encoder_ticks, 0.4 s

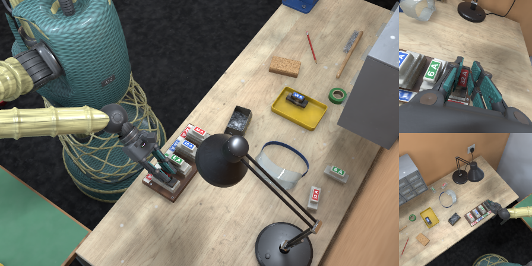R joints 143 43 47 131 64 49 85, 695 -109 975, 73 18 -66, 24 -97 1, 21. Torso joints 450. Camera 1232 -403 2148, -41 34 -85, 66 75 -3
3673,2533,2588,3541,2775,2602,3015,21,450

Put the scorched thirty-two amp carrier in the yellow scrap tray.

3698,2531,2595,3530,2822,2600,2984,11,450
